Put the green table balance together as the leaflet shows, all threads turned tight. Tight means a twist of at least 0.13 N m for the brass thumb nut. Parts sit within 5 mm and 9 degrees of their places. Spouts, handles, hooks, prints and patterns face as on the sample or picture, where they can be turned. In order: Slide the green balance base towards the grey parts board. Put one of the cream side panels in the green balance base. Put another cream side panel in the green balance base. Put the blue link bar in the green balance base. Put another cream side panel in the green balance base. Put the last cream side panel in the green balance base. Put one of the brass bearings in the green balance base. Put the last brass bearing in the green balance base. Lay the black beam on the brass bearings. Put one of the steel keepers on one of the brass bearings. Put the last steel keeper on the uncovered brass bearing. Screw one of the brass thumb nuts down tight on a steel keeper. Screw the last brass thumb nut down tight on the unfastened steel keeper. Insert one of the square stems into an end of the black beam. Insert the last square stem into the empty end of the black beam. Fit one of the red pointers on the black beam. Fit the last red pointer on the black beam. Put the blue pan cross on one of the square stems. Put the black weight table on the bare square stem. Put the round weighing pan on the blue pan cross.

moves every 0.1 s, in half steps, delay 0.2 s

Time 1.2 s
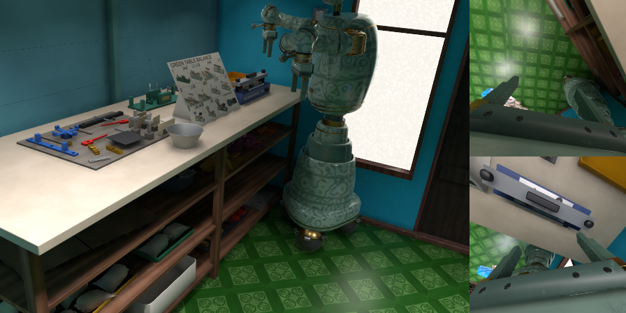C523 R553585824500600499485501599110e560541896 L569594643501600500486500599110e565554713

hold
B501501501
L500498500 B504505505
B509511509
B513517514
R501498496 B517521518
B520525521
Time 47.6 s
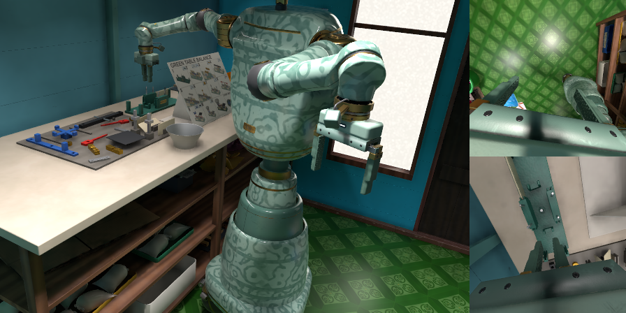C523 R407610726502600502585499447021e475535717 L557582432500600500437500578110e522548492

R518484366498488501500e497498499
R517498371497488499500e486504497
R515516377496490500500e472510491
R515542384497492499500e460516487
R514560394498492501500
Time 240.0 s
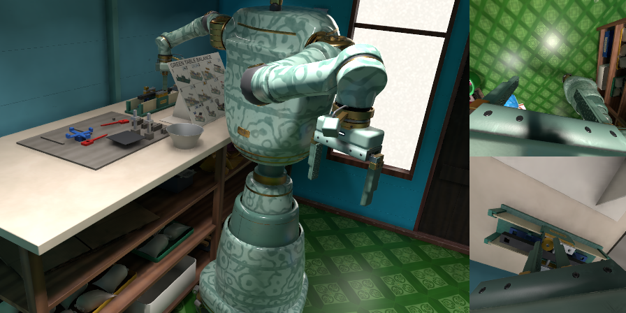C523 R425622743498600499514499401023e481538708 L553582422500600501436500577110e518548481

R500500500500500500500
hold
hold
hold
hold
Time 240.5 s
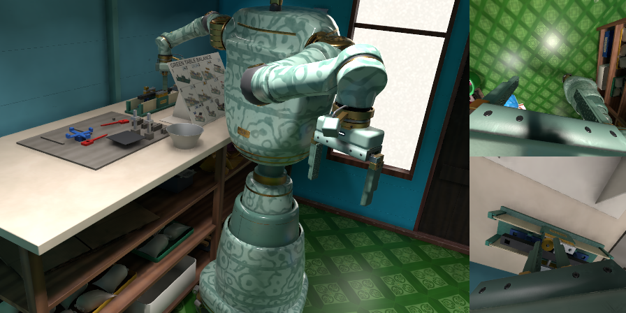C523 R425622743498600499512499401023e482538708 L553582422500600501436500577110e518548481

R500500500500522500500
R500500500500542500500
R500500500500534500500
hold
hold
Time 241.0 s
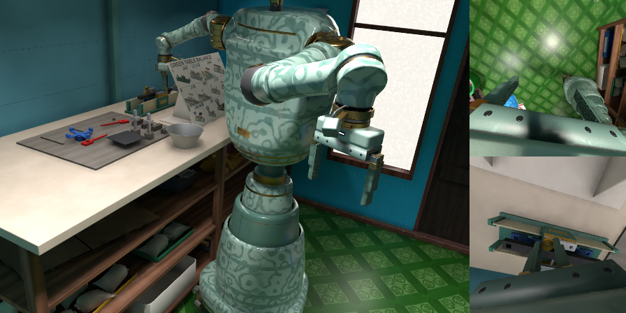C523 R425622743498600499498499400023e481537708 L553582422500600501436500577110e518548481

hold
R500500500500524500504
R500500500500544500500
R502500499500534500500
hold
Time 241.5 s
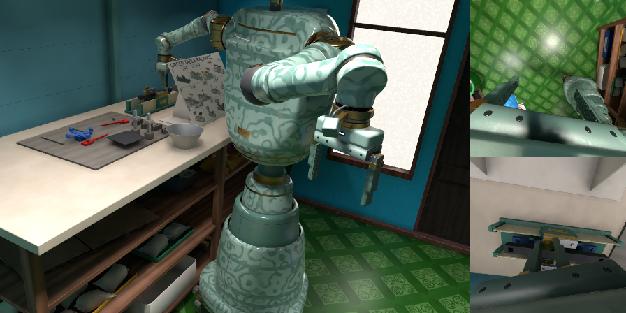C523 R425622743499600499481499402023e481537708 L553582422500600501436500577110e518548481

hold
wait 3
R500498500500524500500
R500498500500544500500
R500498500501534502500
R500498500501516502500
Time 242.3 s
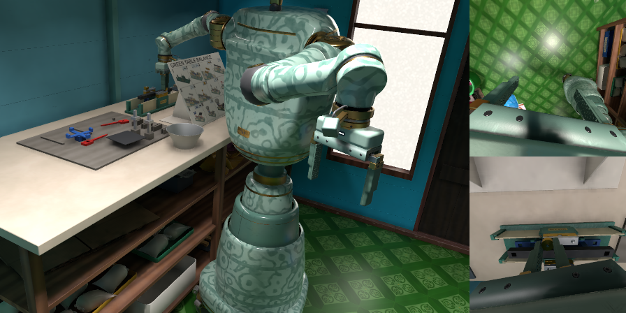C523 R425622743499600499466499406022e481537708 L553582422500600501436500577110e518548481

hold
hold
hold
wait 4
R500496500500502500512
hold
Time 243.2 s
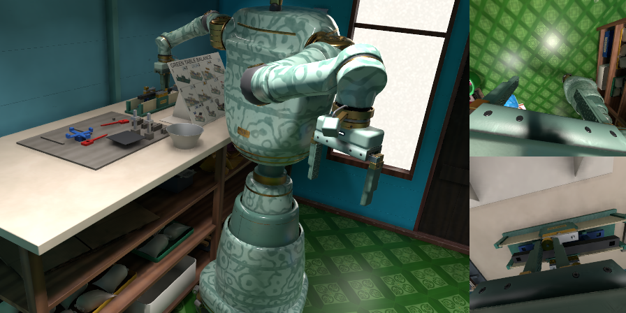C523 R425622743498600500453499412022e481537708 L553582422500600501436500577110e518548481

hold
hold
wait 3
R502492499
R502480499e508494502
R501468502
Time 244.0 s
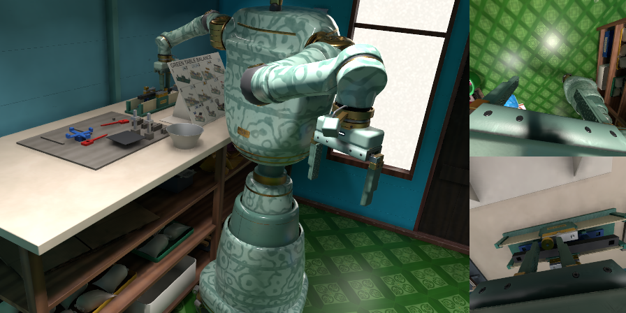C523 R425621743498600500452499412034e481537708 L553582422500600501436500577110e518548481

R501462502
R500466500
R500474500
R500486500
hold
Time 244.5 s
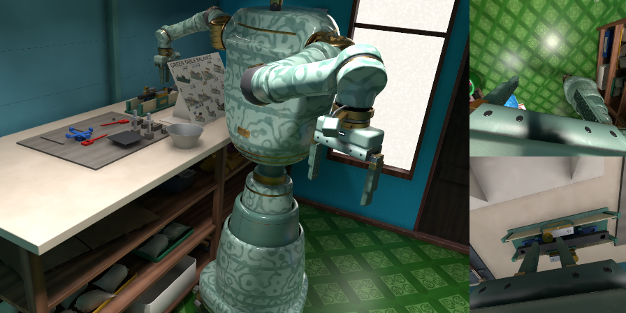C523 R425614743498600500452499412034e483533708 L553582422500600501436500577110e518548481

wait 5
R503500501
hold
hold
R500500500
B499500500
B492497503
B481493507
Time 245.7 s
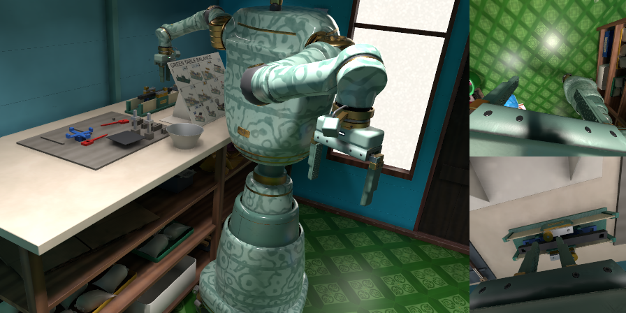C523 R425612743498600500452499412034e484532708 L553582422500600501436500577110e518548481

B469489511
B464487513
B465487513
B474490510
B487495504
